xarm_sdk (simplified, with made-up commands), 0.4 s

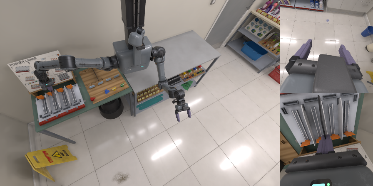R 18 -805 1060, 2 -16 -99, 16 -97 16, 3. L 674 219 1087, 78 0 -62, 0 -100 0, 94. Base. Camera 849 -279 2075, -46 20 -87, 34 94 4
right.set_servo_cartesian([17.9, -805.1, 1060.2, 170.8, 0.3, 9.5])
right.set_gripper_position(28)
left.set_servo_cartesian([674.4, 219.5, 1086.9, -180.0, -51.5, -0.1])
left.set_gripper_position(850)
base.move(0.0, 0.0, 0.0)

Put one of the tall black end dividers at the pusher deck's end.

right.set_servo_cartesian([54.1, -873.9, 1071.3, 167.1, 0.2, 8.5])
right.set_gripper_position(0)
left.set_servo_cartesian([674.5, 219.6, 1087.0, -180.0, -51.5, -0.1])
